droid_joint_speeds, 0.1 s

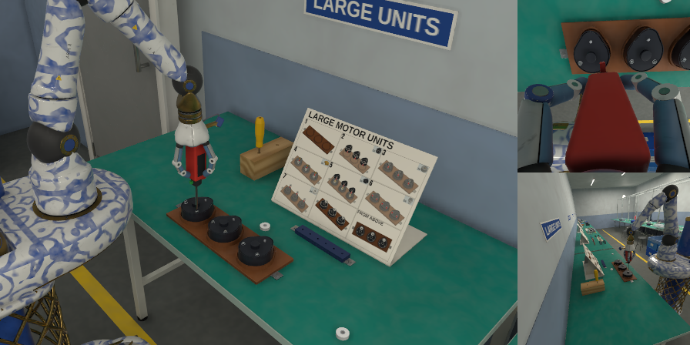R joints -13 13 -33 132 12 37 94, 371 -95 181, 1 0 -100, -54 -84 0, 39, tips 0 -29 145, 28 14 146, -19 11 145. Torso joints 588. Base. Camera -312 -1050 871, 60 62 -51, 72 -69 1

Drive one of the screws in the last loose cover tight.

[0.00, 0.00, 0.00, 0.00, 0.00, 0.00, 0.00, 0.83, 0.000, 0.000, 0.000, 0.000, 0.000, 0.000, 0.000, 0.000, 0.000, 0.000, 0.000, 0.000, 0.00]
